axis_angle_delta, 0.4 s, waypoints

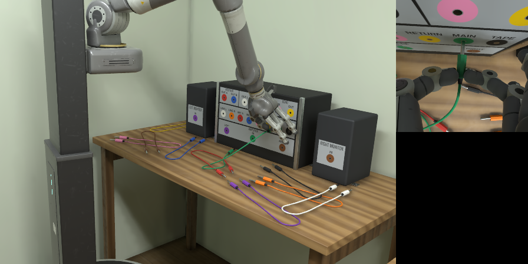R 652 -198 152, 50 11 -86, 22 -98 0, 7, tips 0 -17 158, 30 94 176, 0 13 161, -30 94 176. Camera -419 -1528 599, 47 84 -27, 88 -48 3

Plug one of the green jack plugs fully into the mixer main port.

position: 0.3 0.1 0.0; rotation: 0.23 -0.97 0.00 14.6; gripper: 0.0; thumb: 0.0 1.8 -1.3; index: 0.0 0.0 0.1; middle: 0.0 -2.7 -1.9; ring: 0.0 -0.1 0.0
